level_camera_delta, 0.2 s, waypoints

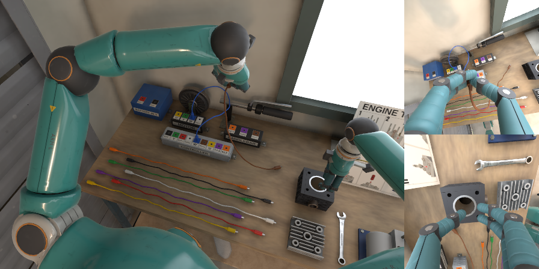R 373 753 399, -3 100 -3, -35 -4 -94, 20, tips 0 -19 145, 12 18 146, -12 18 146. L 71 478 546, 11 85 52, 77 26 -59, 0, tips 0 4 142, 12 1 143, -12 -14 148. Base. Camera 1685, -2 79 61, 100 2 0

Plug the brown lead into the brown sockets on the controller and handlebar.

R500500500500500500501t500500500i500500500m500500500 L459523513495485502500t500494497i500502499m500515494 B500500500
